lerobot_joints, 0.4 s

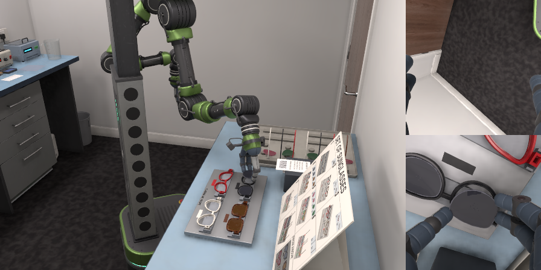R joints 73 9 105 -13 -77 -161, 197 -700 953, 0 0 -100, 6 100 0, 46, tips 0 -32 145, 12 31 147, -12 31 147. L joints -3 -46 143 0 -104 -12, 235 192 919, 51 -16 -84, -82 20 -53, 126, tips 0 75 145, 12 -74 147, -12 -74 147. Torso joints 689. Base. Camera -292 -1709 1652, 27 85 -44, 95 -31 -2
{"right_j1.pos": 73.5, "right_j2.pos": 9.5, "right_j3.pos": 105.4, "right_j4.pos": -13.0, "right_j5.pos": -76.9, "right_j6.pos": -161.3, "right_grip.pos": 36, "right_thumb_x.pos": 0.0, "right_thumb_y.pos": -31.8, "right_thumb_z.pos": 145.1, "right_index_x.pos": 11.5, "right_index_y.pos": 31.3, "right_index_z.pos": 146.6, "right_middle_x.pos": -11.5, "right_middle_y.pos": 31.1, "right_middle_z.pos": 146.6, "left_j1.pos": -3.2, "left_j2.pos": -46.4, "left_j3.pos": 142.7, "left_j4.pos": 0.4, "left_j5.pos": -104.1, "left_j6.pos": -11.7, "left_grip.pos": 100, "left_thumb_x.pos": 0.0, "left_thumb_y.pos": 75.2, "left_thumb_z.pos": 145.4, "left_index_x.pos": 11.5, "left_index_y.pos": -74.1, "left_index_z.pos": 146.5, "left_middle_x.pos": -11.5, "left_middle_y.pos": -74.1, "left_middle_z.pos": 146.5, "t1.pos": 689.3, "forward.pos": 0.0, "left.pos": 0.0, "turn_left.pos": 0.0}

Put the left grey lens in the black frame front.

{"right_j1.pos": 73.4, "right_j2.pos": 8.9, "right_j3.pos": 104.4, "right_j4.pos": -13.3, "right_j5.pos": -75.3, "right_j6.pos": -160.6, "right_grip.pos": 25, "right_thumb_x.pos": 0.0, "right_thumb_y.pos": -27.8, "right_thumb_z.pos": 144.4, "right_index_x.pos": 11.5, "right_index_y.pos": 27.7, "right_index_z.pos": 146.0, "right_middle_x.pos": -11.5, "right_middle_y.pos": 27.2, "right_middle_z.pos": 146.0, "left_j1.pos": -3.2, "left_j2.pos": -46.4, "left_j3.pos": 142.7, "left_j4.pos": 0.4, "left_j5.pos": -104.1, "left_j6.pos": -11.6, "left_grip.pos": 100, "left_thumb_x.pos": 0.0, "left_thumb_y.pos": 75.2, "left_thumb_z.pos": 145.4, "left_index_x.pos": 11.5, "left_index_y.pos": -74.1, "left_index_z.pos": 146.5, "left_middle_x.pos": -11.5, "left_middle_y.pos": -74.1, "left_middle_z.pos": 146.5, "t1.pos": 689.3, "forward.pos": 0.1, "left.pos": 0.0, "turn_left.pos": 0.0}
